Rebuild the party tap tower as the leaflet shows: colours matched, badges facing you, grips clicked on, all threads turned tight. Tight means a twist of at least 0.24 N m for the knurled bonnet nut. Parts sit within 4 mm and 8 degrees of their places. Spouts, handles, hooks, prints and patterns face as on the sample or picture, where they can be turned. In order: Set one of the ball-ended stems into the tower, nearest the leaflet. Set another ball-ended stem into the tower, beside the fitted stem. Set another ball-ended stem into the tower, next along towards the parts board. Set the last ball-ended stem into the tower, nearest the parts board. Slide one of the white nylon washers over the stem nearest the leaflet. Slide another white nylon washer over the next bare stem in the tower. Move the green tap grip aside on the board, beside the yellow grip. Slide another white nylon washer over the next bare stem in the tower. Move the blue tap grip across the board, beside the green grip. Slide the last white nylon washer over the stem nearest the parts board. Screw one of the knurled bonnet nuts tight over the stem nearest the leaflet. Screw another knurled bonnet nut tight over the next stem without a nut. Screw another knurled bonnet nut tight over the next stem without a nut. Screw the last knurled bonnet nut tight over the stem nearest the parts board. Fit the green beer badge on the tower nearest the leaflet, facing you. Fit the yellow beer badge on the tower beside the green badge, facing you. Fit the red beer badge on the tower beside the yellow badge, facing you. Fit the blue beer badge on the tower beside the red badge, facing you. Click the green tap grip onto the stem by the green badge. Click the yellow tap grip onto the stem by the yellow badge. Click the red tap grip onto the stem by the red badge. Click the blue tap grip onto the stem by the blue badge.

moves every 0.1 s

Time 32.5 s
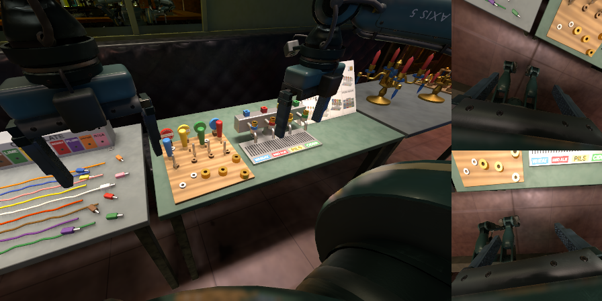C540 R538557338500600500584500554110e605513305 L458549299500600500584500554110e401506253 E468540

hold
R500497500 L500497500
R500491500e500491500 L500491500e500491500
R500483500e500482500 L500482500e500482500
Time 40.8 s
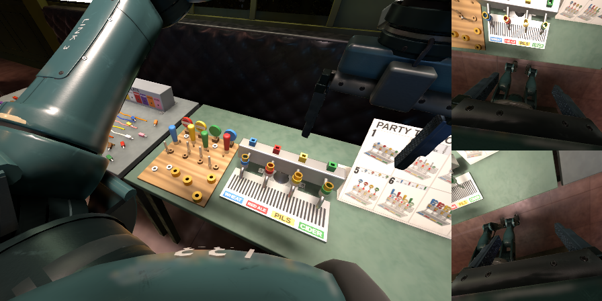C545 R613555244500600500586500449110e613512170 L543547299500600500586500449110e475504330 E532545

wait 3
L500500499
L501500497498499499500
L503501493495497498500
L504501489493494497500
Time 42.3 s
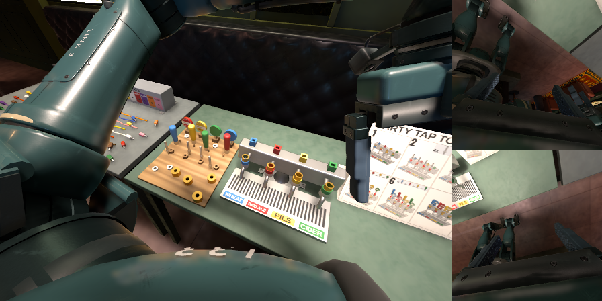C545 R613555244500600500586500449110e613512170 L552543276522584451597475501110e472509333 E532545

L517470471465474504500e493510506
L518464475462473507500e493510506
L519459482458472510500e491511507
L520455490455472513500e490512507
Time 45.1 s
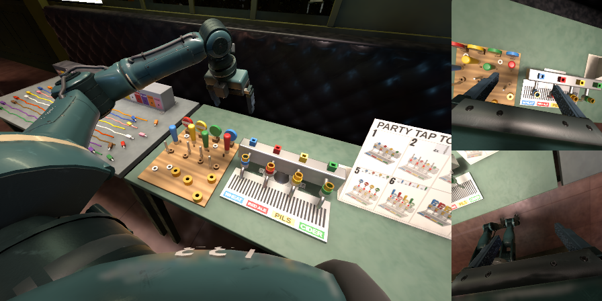C545 R613555244500600500586500449110e613512170 L501581378519595523588493453110e424550336 E532545

L444520503486497513500e485505493
L453515500488497510500e489503495
L463511498490498508500e490502495
L472507497492499506500e494501497
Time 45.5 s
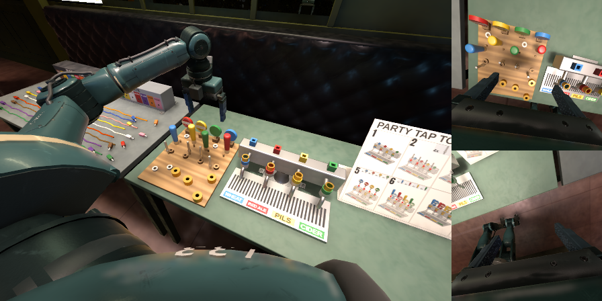C545 R613555244500600500586500449110e613512170 L480588379504600506591499458110e418552333 E532545

L482505497494500504500
L490502499497500502500
hold
hold
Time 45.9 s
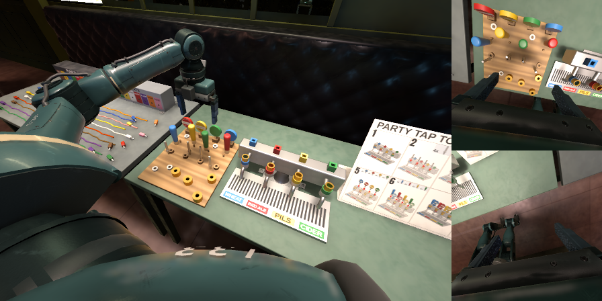C545 R613555244500600500586500449110e613512170 L475590378500600500591500458110e417552333 E532545

hold
L502499498500500500460
L503501496500500500460
L504513493500500500460
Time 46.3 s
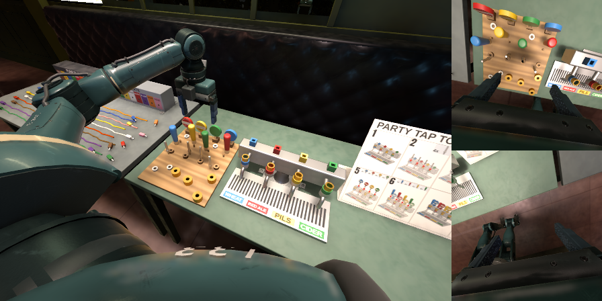C545 R613555244500600500586500449110e613512170 L476590377500600500591500458097e417552333 E532545

L505529490500500500460
L507541487500500500460
L509545486500500500460
L509543486500500500460
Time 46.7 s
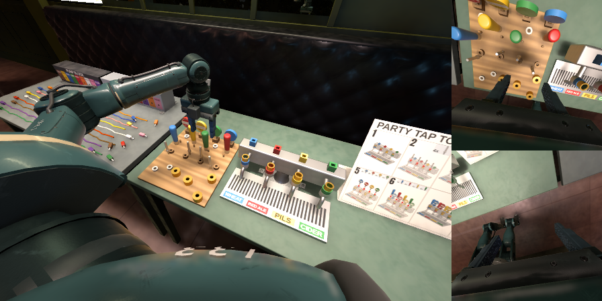C545 R613555244500600500586500449110e613512170 L479605372500600500591500458061e416557331 E532545

L507539487500500500462
L505532490
L504525493
L502517497
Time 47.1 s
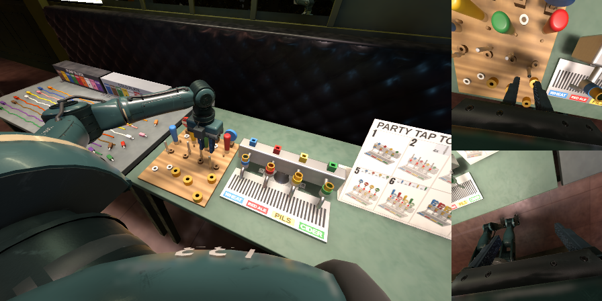C545 R613555244500600500586500449110e613512170 L481619368500600500591500458025e416562330 E532545

L501510498
L501504500
hold
hold
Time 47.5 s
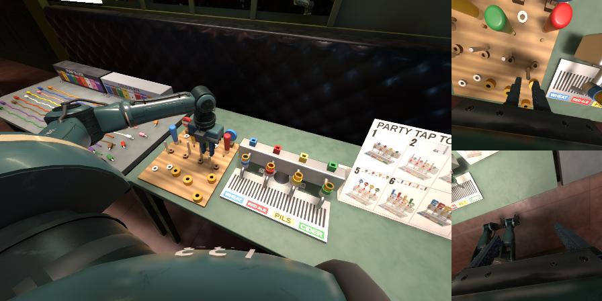C545 R613555244500600500586500449110e613512170 L482622368500600500591500458023e417563330 E532545

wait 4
L502507500
L503514500500501500500
L503521500
L501524500
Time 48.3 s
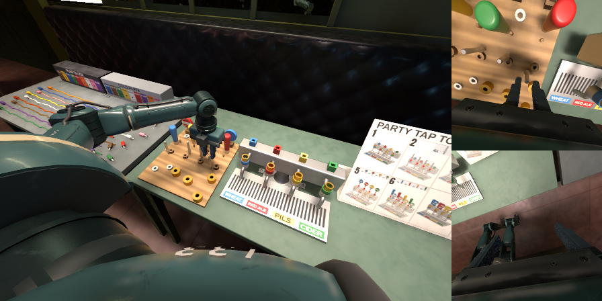C545 R613555244500600500586500449110e613512170 L482626368500600500590500457023e418565330 E532545

L501521499
L500514500
L500506500
hold
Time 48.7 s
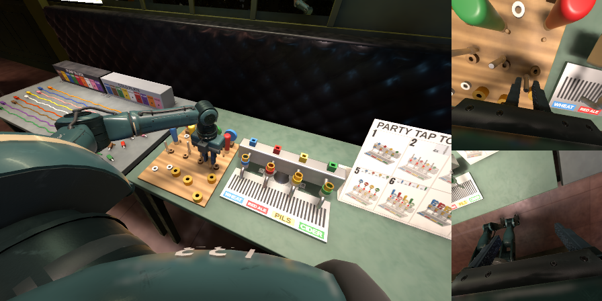C545 R613555244500600500586500449110e613512170 L483633368500600500590500457023e419567329 E532545

hold
L500500500500500501477
hold
hold
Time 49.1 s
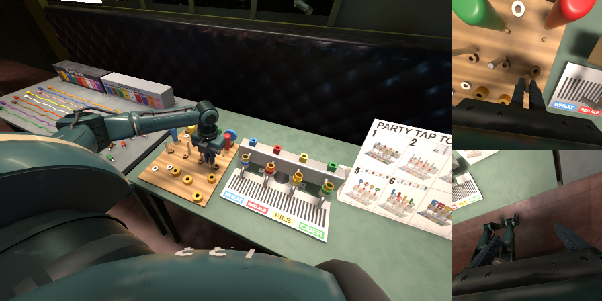C545 R613555244500600500586500449110e613512170 L483633368499600500590501457010e419568330 E532545

hold
hold
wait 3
L500493500
L500484500e497491502
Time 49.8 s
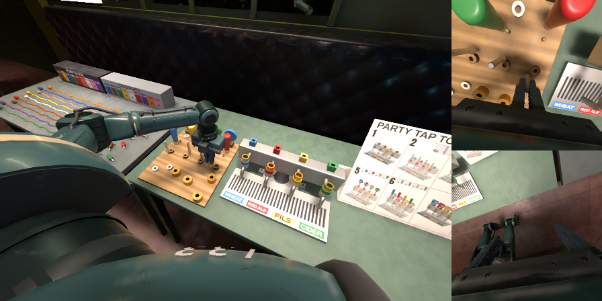C545 R613555244500600500586500449110e613512170 L483633368499600500590501457009e419567330 E532545

L500470501e495486503
L501458500
L504449499
L508447497500500500500
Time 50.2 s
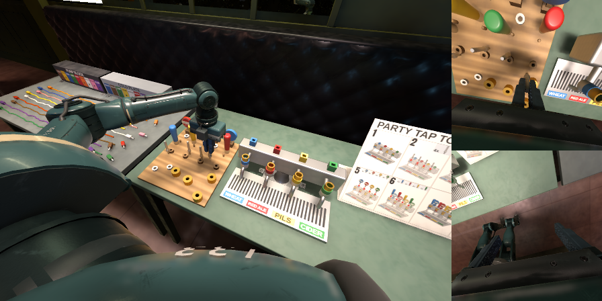C545 R613555244500600500586500449110e613511170 L483616367499600500590501457009e418561331 E532545

L522456491
L537468485
L548480480
L552488478e541501513
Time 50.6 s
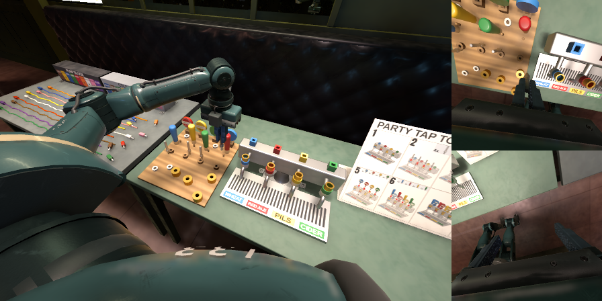C545 R613555244500600500586500449110e613511170 L497601362499600500590501457009e428559336 E532545

L553492478500500499500
L553493478
L553493477
L554492477e548490505
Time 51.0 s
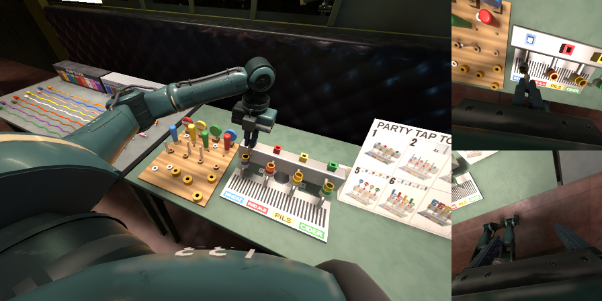C545 R613555244500600500586500449110e613511170 L519598353499600500590501457009e447560340 E532545

L553492477e548487502
L553491478e549489498
L553492478
L552492478
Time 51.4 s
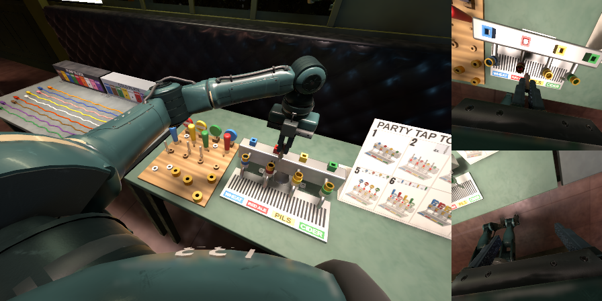C545 R613555244500600500586500449110e613511170 L542594344499600500590501457009e469555339 E532545

L552492477
L552493477
L550495478
L546499480
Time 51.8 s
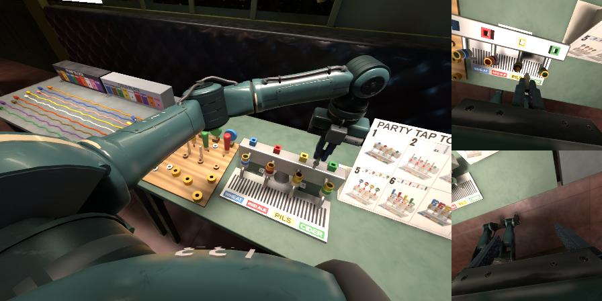C545 R613555244500600500586500449110e613511170 L564591334499600500590501457009e491552332 E532545

L535508486
L523516491
L511517496
L504512499
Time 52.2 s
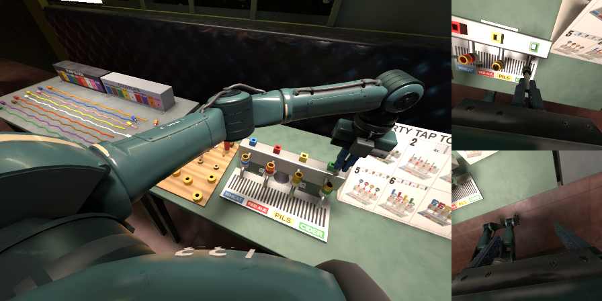C545 R613555244500600500586500449110e613511170 L575596330499600501590501457009e501553325 E532545

L500506500
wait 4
L500500500
hold
hold
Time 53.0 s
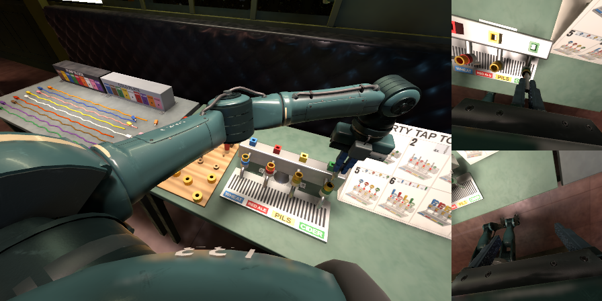C545 R613555244500600500586500449110e613511170 L575598330500600501590501457009e501553325 E532545

L500505500
L500510499
L500514500
L500515500e498504500
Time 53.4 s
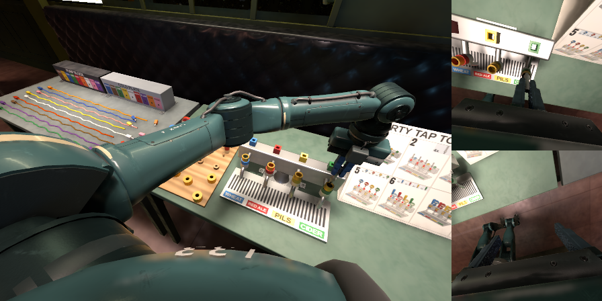C545 R613555244500600500586500449110e613511170 L575601330500600501590501457009e501555324 E532545

L500517500
L500524500
L500528500
L500531501
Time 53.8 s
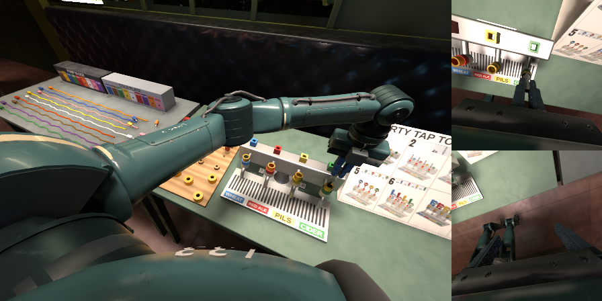C545 R613555244501600501586500449110e614512171 L576602331501600502590500457009e502555325 E532545

L500532501
hold
hold
R504502504 L503503503500500500500
hold
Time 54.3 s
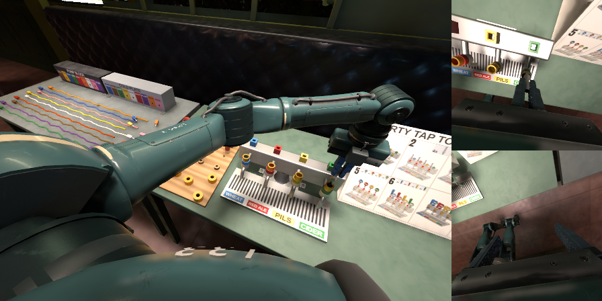C545 R613555244501600501586500449110e614512170 L576601330500600502590501457009e502555325 E532545

hold
hold
hold
L500500500499500501500
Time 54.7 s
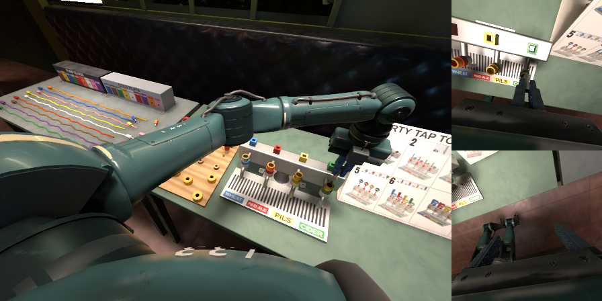C545 R613555244500600500586500449110e613511170 L576601330501600503590500457009e501555325 E532545

R500501500 L499497500
L497494498499499501500
L496493496
L496495495499499500500
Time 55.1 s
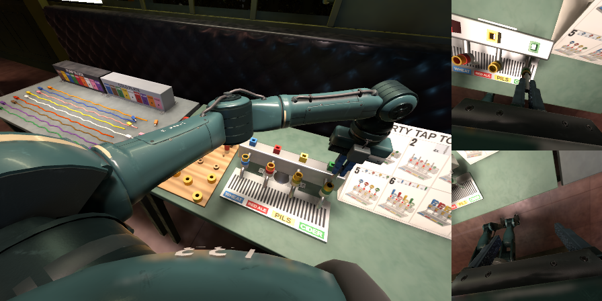C545 R613555244500600500586500449110e613512170 L575600329500600501591501458009e500554325 E532545

L497498495
L498500497499500501500
L499500499499500501500
hold
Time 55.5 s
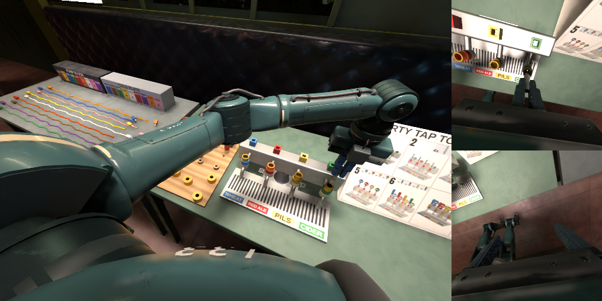C545 R613555244500600500586500449110e613512170 L574599328499600500591501458009e500555325 E532545

hold
hold
L501504500
L501509500
L500513499500500499500
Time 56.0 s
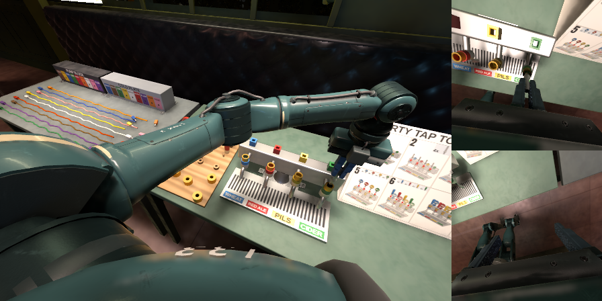C545 R613555244500600500586500449110e613512170 L574601328499600500591501458009e500555325 E532545

L500515499
L500516500
L500515500
L500513500
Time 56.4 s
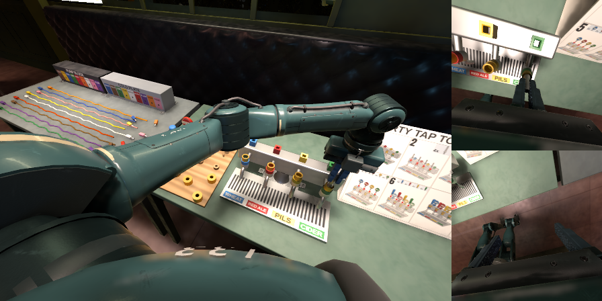C545 R613555244500600500586500449110e613512170 L574607328500600499591500458009e499559325 E532545

L500510500501500500500
hold
L500503500
hold
hold
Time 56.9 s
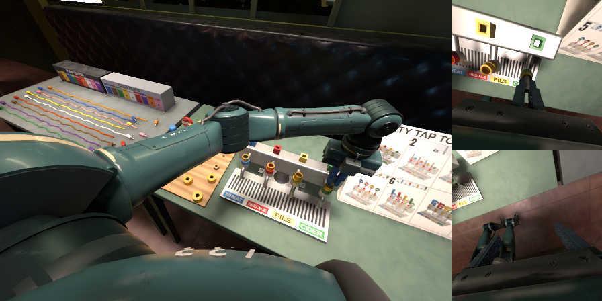C545 R613555244500600500586500449110e613512170 L574609328500600500591500458009e499560324 E532545

L500503500500500500514
hold
hold
hold
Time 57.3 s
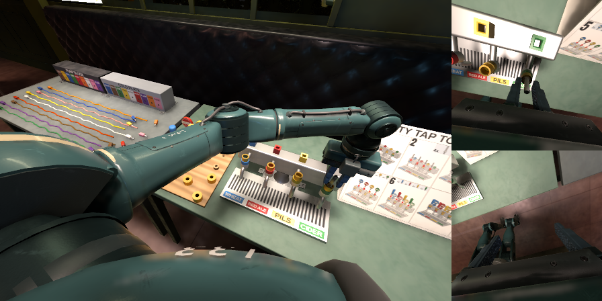C545 R613555244500600500586500449110e613512170 L574610328500600500591500458023e499560324 E532545

hold
hold
hold
hold
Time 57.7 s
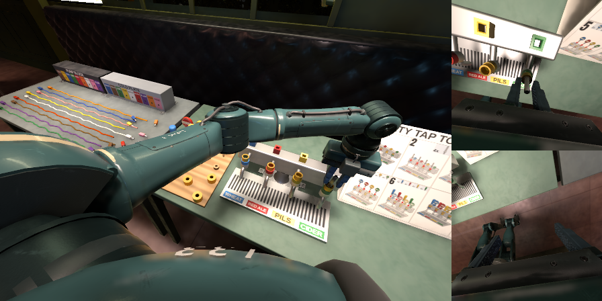C545 R613555244500600500586500449110e613512170 L574610328500600500591500458023e499560324 E532545

hold
hold
L500494501
L500486501
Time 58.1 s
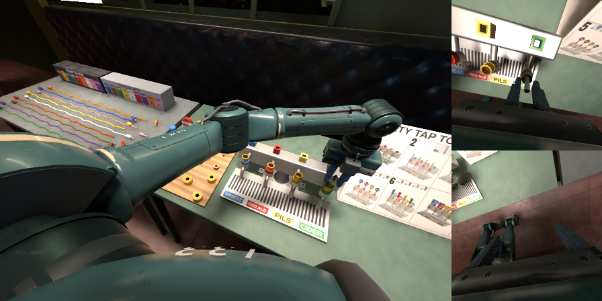C545 R613555244500600500586500449110e613512170 L574608328500600500591500458023e499560324 E532545

L500473501
L497463502e499480506
L483465509e485482515
L469474517
